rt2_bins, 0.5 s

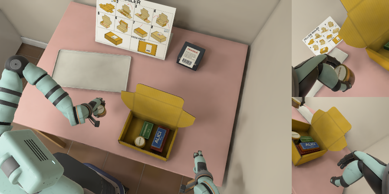R 427 -451 963, 15 7 -99, 90 40 16, 35, tips 13 16 104, 17 63 105, 3 63 105. L 441 39 911, 3 -13 -99, -98 -20 0, 42, tips 13 -11 105, 18 -65 105, 3 -66 105. Base. Camera 186 -351 2080, 33 19 -93, 49 -87 0

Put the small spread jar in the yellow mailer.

0 128 128 128 128 128 128 144 128 128 128 128 128 128 128 128 128 135 38 125 128 129 122 169 128 128 128 128 128 128 128 128 128 128 128 128
